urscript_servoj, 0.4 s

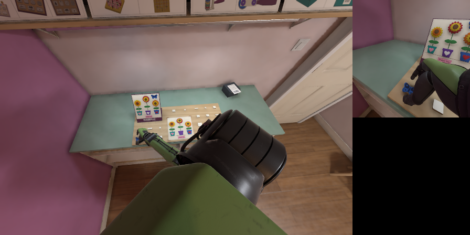R joints 8 -3 58 -16 38, 544 -103 39, 30 41 -86, 87 -49 7, 31, tips 15 15 124, 15 79 125, 6 43 74, -10 40 66. Torso joints 925. Base. Head -46 57. Camera 98 -50 867, 37 -39 -84, -72 -69 0
servoj([0.1312, -0.0490, 1.0139, -0.2807, 0.6599])
rq_move(172)
set_thumb([0.015, 0.015, 0.124])
set_index([0.015, 0.079, 0.125])
set_middle([0.006, 0.043, 0.074])
set_ring([-0.010, 0.040, 0.066])
set_torso([0.925])
set_base([0.000, 0.000, 0.0000])
set_head([-0.8073, 1.0034])

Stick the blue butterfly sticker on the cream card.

servoj([0.1767, -0.0466, 0.9121, -0.2618, 0.6652])
rq_move(219)
set_thumb([0.015, 0.025, 0.124])
set_index([0.015, 0.068, 0.125])
set_base([0.000, 0.000, 0.0001])
